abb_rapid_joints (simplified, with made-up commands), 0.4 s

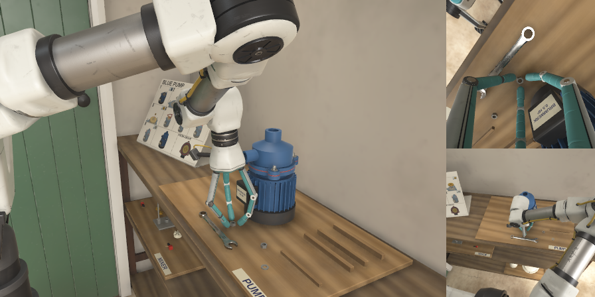R joints 117 29 -126 124 86 -59 78, 517 -63 25, 11 0 -99, 96 24 11, 22, tips 0 -17 199, 15 9 199, -15 9 199. Torso joints 302. Camera 176 -742 460, 40 86 -31, 91 -42 1
MoveAbsJ [117.0,29.4,-125.8,124.4,86.5,-59.5,77.5], v10, fine, tool0;
g_MoveTo 22.0;
Set_thumb [0.0,-17.2,199.2];
Set_index [15.2,8.8,199.3];
Set_middle [-15.0,8.8,199.3];
Set_torso [302.1];

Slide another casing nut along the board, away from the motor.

MoveAbsJ [117.0,29.4,-125.8,124.4,86.4,-59.4,77.6], v10, fine, tool0;
g_MoveTo 8.2;
Set_thumb [0.0,-10.2,199.2];
Set_index [8.3,5.3,199.3];
Set_middle [-8.0,5.3,199.3];
